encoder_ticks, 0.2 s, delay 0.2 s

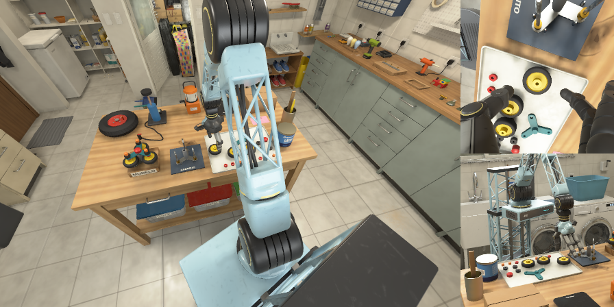R joints 17 33 1 111 0 37 -11, 652 -170 977, 0 1 -100, 100 -8 0, 92, tips 0 -59 176, 30 125 157, 0 56 178, -30 125 157. Torso joints 563. Camera 4 159 1711, 54 -36 -76, -56 -83 0
2238,2422,2056,3305,2047,2466,1918,92,0,-59,176,30,125,157,0,56,178,-30,125,157,563

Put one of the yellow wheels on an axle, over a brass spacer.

2236,2442,2054,3309,2045,2441,1920,92,0,-59,176,30,125,157,0,56,178,-30,124,158,563
